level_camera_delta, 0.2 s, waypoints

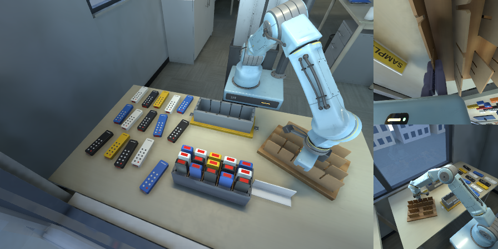R 374 547 294, 0 100 0, 70 0 72, 2. Base. Camera 624, -4 75 66, 100 5 0

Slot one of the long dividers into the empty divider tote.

R500485500500500500499
